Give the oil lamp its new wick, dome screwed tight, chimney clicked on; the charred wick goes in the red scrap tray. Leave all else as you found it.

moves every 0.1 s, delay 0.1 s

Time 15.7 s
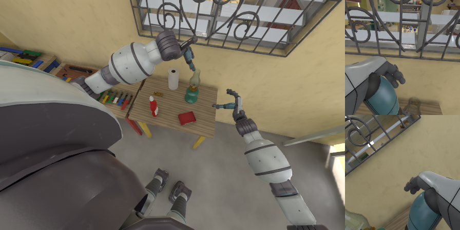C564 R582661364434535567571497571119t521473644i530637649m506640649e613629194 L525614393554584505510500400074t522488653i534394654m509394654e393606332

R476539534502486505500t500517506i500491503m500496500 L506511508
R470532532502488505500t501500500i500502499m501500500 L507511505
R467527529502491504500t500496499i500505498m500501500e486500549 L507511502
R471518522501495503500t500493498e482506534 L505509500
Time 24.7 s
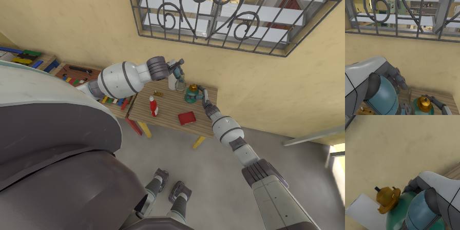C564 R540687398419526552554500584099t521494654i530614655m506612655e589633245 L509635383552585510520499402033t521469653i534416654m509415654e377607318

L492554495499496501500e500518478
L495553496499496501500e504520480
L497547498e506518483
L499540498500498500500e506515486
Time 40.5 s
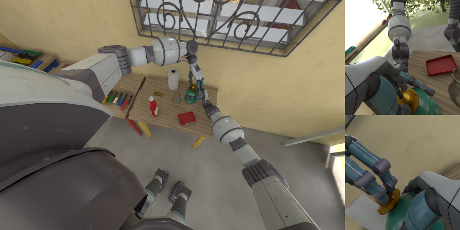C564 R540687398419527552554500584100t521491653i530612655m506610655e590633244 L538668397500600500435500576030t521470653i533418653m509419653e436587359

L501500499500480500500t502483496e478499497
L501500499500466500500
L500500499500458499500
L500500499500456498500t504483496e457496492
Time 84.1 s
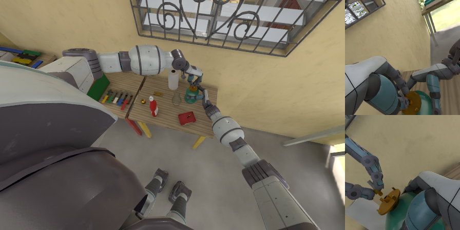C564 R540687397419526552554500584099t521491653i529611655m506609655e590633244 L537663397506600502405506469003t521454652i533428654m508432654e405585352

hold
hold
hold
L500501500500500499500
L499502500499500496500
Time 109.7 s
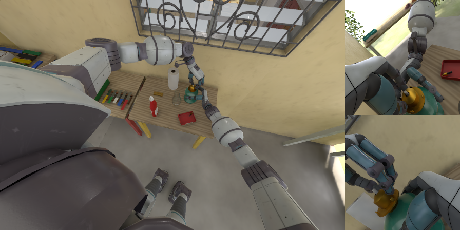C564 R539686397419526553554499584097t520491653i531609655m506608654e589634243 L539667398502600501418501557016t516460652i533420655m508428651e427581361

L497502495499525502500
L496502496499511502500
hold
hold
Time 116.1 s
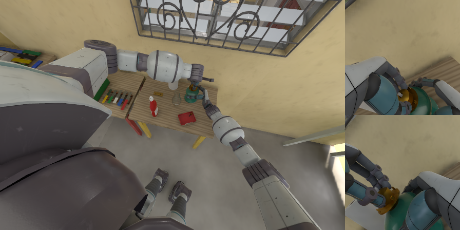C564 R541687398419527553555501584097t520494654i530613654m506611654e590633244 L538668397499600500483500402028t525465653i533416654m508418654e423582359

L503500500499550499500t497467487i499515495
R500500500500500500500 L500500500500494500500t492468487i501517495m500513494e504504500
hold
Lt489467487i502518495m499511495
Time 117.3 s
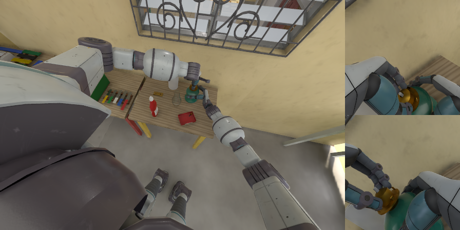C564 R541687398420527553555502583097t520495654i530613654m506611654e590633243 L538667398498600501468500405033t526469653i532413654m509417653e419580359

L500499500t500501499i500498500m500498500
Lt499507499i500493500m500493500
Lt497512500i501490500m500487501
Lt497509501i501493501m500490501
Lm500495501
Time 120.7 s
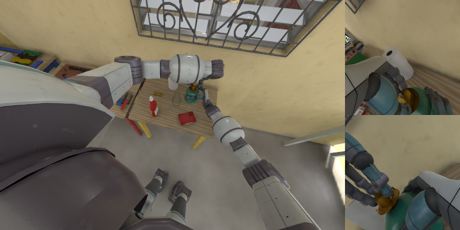C564 R541687398420527553555501583097t521495654i530613654m506611654e590633244 L538667397501600499577499436032t522468654i534414655m509417656e449596355

Lt504465487i498519494m499518492
L500500500500507500500t505465487i497520494
L500500500501522500500
L500500501501537500500e467482508
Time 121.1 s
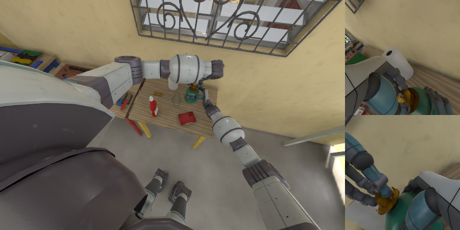C564 R541687398420527553555501583097t521494654i530613654m506611654e590633244 L538667397501600499572499431028t520466653i534417655m509419654e445595356

L500500501500549500500t505469489i498518494m500515494
L500500501500555500500t506466487i498520493m499517493e449472508
L500500500500557499500
L501500500500557498500t506465487e450472503
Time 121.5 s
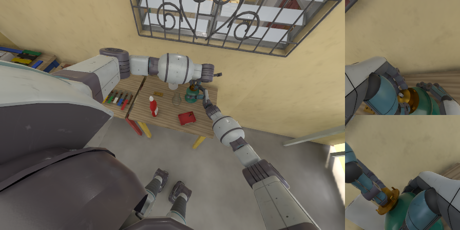C564 R541687398420527553555501583097t521495654i530613654m506611654e590633244 L538667397499600500513500401027t520466653i534417655m508419654e428585359

L501500499499558498500
L501499499499555498500
L502500498499548498500m500513494e478474503
L502500499499541498500
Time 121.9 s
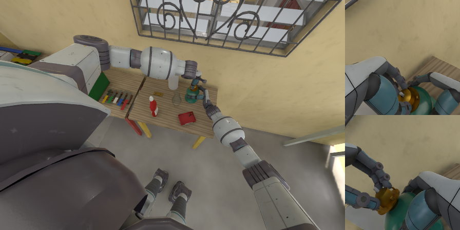C564 R542687397420527553556501583097t521494654i530613654m506611654e590633243 L538667398499600500447499415027t523466652i534416655m507421654e415577360

L502500499499536498500
L502500499500529499500
L502500498500524499500e509474509
L502500498499522499500
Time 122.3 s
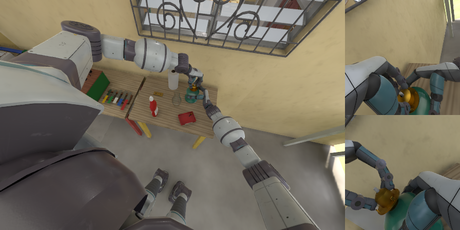C564 R541687397420527553556501583097t521494654i530613654m506611654e590633243 L538667398499600501411500455027t521465652i535416654m507420654e414565363

L501500498499522499500
L501501499499522500500
L501500498499523500500t504466488i496522494
L502500497499523500500e504519497
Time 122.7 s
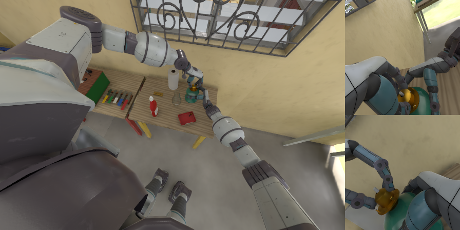C564 R541687398420527554556501583097t521494654i530613655m506610654e589633243 L538667398500600501401500483027t524466653i534416655m507422653e418560365

L502500496499524500500e502530494
L502501496499524500500t497466487i498523492m501511495e504533493
L502501496499524500500e508531493
R500500500500500500500t499535503 L500500500500500500500t492466487i498524492m501509496e500500500
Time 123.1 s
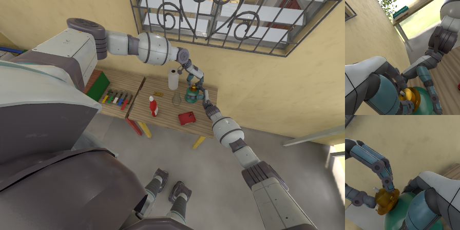C564 R541687397420527554556501583098t521493654i531612655m506610654e589634242 L538667398501600501401500510026t531466653i533415655m507424653e418568363

Lt489466487
hold
Lt489467487
hold
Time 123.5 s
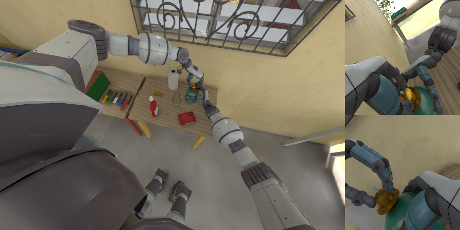C564 R541687397421527555557501582097t522494654i530612654m506610654e588635242 L538667399501600501400500509026t530465653i533414655m507424653e418568363

Lt492468488i498523493m501508496
Lt494484496i499511498m501504499
L500499498499500500500t501500500i499500500m500501500
Rt497534503m501484499 L501499498499499500500t500501500i499500500m500499500
L500500498i500499500
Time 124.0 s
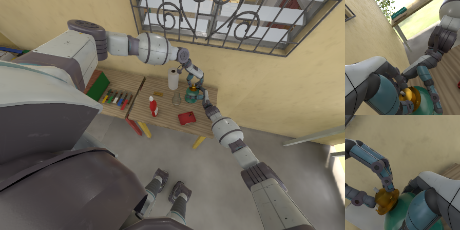C564 R541687397421527555557501582097t522494654i530612655m506610654e589634242 L538667399501600501400501508029t531467653i533413655m508424654e418568363

Lt499499500m500499500
L500499498t499500500i500498500m500498500
L500493498t498504500i500495500m500493500
L500484499t493508499i500492499m501484500
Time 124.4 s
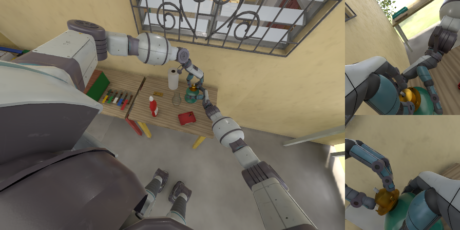C564 R541687397420527554557502582097t521494654i530612655m506610655e589634242 L538667398501600501400501508032t531469653i533412655m507422653e418567363

L500475500t492511500i500491500m501483501
L499471500t494511500i500490500m501486501
L493470497500499500500t497509501i500492500m501491501e487481501
L484471491500498501500t498505500i500496499
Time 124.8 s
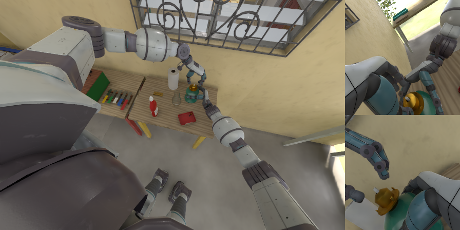C564 R541687397420527554556502583097t521494654i530612655m506610655e590633243 L538657398501600501400501508059t523481653i533400655m508403654e414562363

L470477483500496501500i501500500
L458483477499494500500i500502500
L450493473499493500500
L449500472499493500500i500501500e451489478
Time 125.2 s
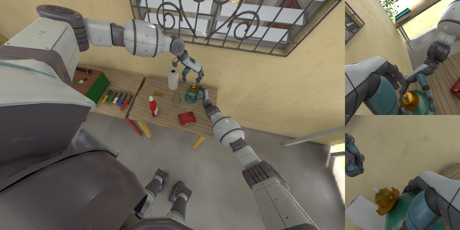C564 R541687397420527554556502583097t521494654i530612655m506610655e590633243 L525648391500600501400500501065t522484653i534399655m509400655e396555358

L454509473499494500500e457492478
L460517477499495500500e465496480
L471522483499496501500
L485522491499497501500
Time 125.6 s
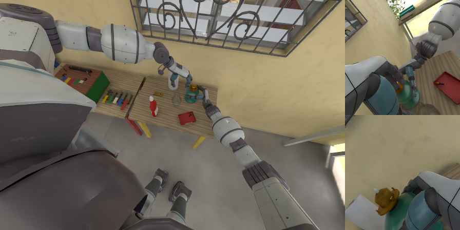C564 R541687397420528554556502583097t520494654i530612655m506610655e590633243 L509652382500600501400500494064t522484653i534400655m509400655e384553352

L496515497
L500508499
hold
hold
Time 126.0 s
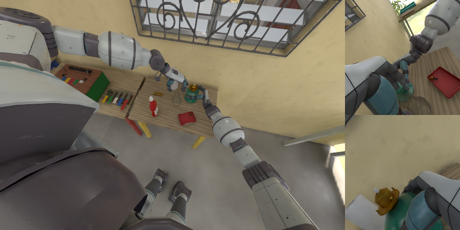C564 R541687397420528554556502583097t520494654i530612655m506610655e590633242 L505658380500600500400500491065t522484653i534400655m509400655e382555350

L500501500
L500506500
L501513500500500499500
L501518500
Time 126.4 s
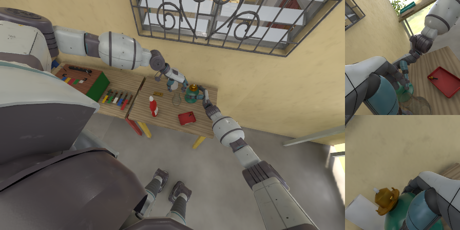C564 R541687397420528554556502583097t520494654i530612655m506610655e590633243 L505659380500600500400500491065t521484653i534400655m509400655e382555350

L502520500
L502519499
L501519499
L500517500
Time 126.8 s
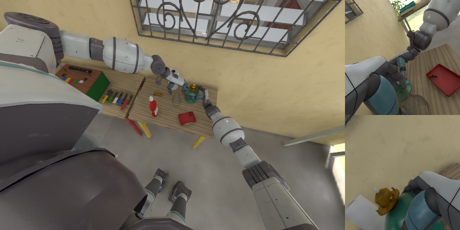C564 R541687397420528554556502583097t520494654i530612655m506610655e590633243 L506668380500600500400500491065t522484653i534400655m509400655e385559351

L500513500
L500507500
hold
hold
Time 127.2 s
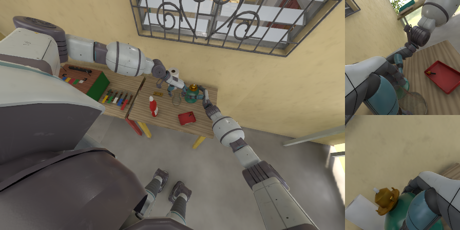C564 R541687397420528554556502583097t520494654i530612655m506610655e590633243 L506672380500600500400500491065t522484653i534400655m509400655e386561351

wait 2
Lt500498500i500502500m500502500
Lt500495500i500505500m500506500
Lt500491500i500508500m500509500
Lt500489500i500510500m500510500
Lt500489500i500511500m500510500
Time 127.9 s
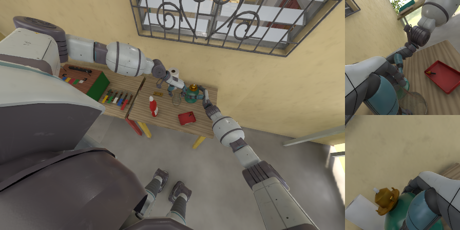C564 R541687397420528554556502583097t520494654i530612655m506610655e590633243 L506672380500600500400500491055t522480653i534404655m509405655e386561351

Lt500491500i500511500m500511500
Lt500491500i500511500m500511500
Lt500501500i500501500m500501500
Lt501487497i499505498m500505497
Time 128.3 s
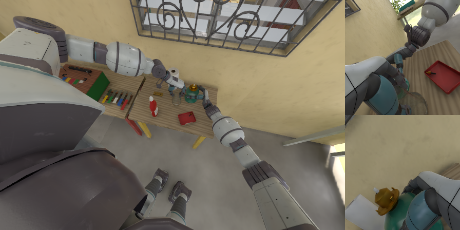C564 R541687397420528554556502583097t520494654i530612655m506610655e590633243 L506672380500600500400500491035t522472654i534417655m509417656e386561351

Lt502471491i498511496m499511494
L500499500t504462486i498518494m499517492e501496501
L500490500t503464488
L501478500500499500500t503464488i497520494m499520493
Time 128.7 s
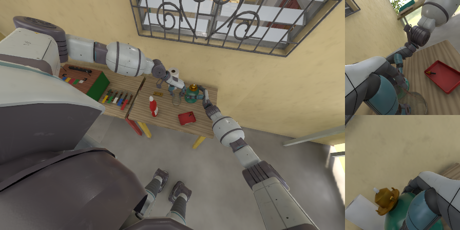C564 R541687398420528554556502583097t520494654i530612655m506610655e590633243 L506672380500600500400500491032t522468653i534417655m509416654e387560352

L502465500500498500500t503464487
L505454502500498500500
L509448505500497500500
L515447506500497500500e499482503
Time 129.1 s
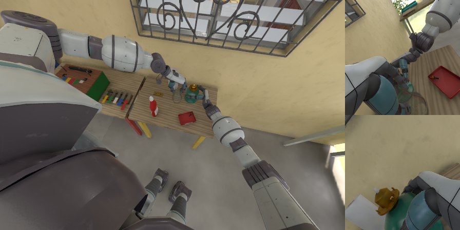C564 R541687398420528554556502583097t520494654i530612655m506610655e590633243 L507660381501600500401501489032t522469653i534417655m508417655e383556351

L520448509500497501500e506483507
L525450512500497501500e512485510
L531453515500496500500e519488513
Rt499533503i500468498 L534459516500496500500
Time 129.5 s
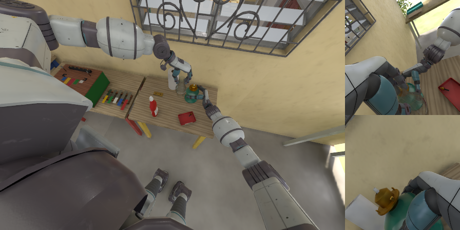C564 R541687397420528554556502583097t520494654i530612655m506610655e590633243 L514639384500600500401500485032t522469653i534417655m508417655e385550353

L539464518500497500500
L541470519500497500500
L540481519
L534493516501498500500e533498514
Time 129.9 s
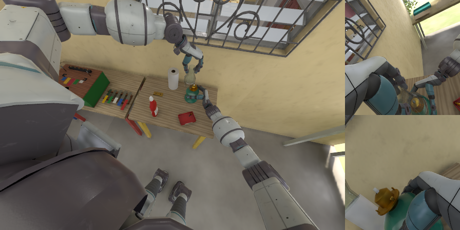C564 R541687397420528554556502583097t521494654i531612655m506610655e590633243 L529624391500600500402500480032t522469653i534417655m508416655e396546359

L522509510
L511518505501499500500
L502524501
L500519500
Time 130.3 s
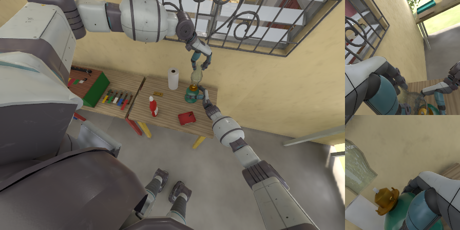C564 R541687398420527554556502583097t521494654i531612655m506610655e589633243 L539626396499600500402499478032t522469653i534417655m508416655e406548363

L499511500
hold
hold
hold
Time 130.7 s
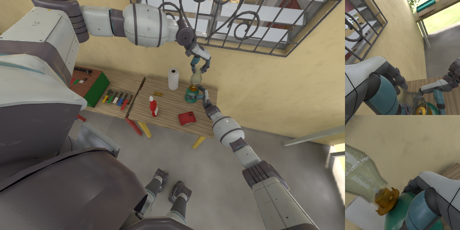C564 R541687397420528554556502583097t521494654i531612655m506610655e590633243 L539631396500600500402500478032t522469653i534417655m508416655e407550363

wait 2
L499501499501500499500
L498502499502500499500
L497503498503500499500
L498503498504500499500
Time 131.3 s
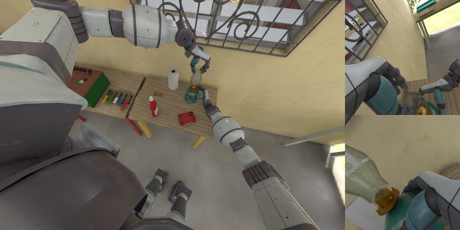C564 R541687398420528554556502583097t521494654i531612655m506610655e590633243 L539632396501600502402501478032t522469653i534417655m508416655e406551363

L498504497503500500500
L499503496503500500500t502464487m500519492
L500503496503500500500
L500504496503500500500
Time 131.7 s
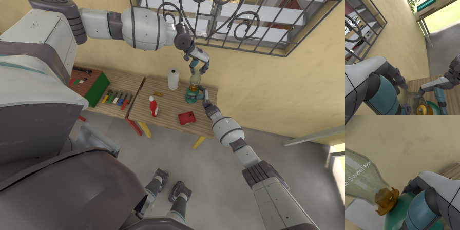C564 R541687398420528554556502583097t521494654i531612655m506610655e590633243 L538633395501600506402502478032t522469653i534417655m508416655e405551362

L500504497502500500500
L500503497502500499500
L500503498e499499500
L499503499501500500500
